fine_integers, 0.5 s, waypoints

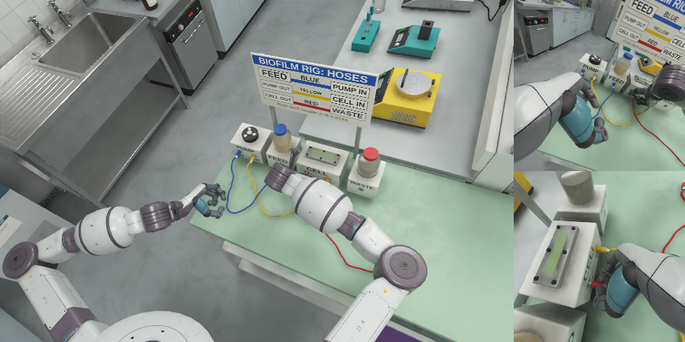R 859 -135 42, 60 27 -75, -22 -85 -48, 0, tips 23 42 133, 27 69 136, 9 56 79. L 642 109 166, 9 -75 -66, -96 -24 14, 12, tips 24 -35 133, 26 -81 135, 9 -54 93. Base. Camera 235 -300 1153, 48 28 -83, 24 -95 -18
85855,-13460,4219,-25603,5140,-8058,0,2255,4245,13289,2704,6937,13627,887,5563,7866,64241,10938,16591,19524,-14226,7453,1249,2437,-3478,13302,2596,-8102,13507,879,-5433,9286,0,0,0

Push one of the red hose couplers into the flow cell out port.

86106,-13511,4273,-25604,5128,-8064,0,2553,4941,12991,2904,6139,13130,887,5613,7716,64234,10924,16599,19524,-14227,7454,1298,2439,-3453,13317,2624,-8085,13504,880,-5435,9298,7,-2,0
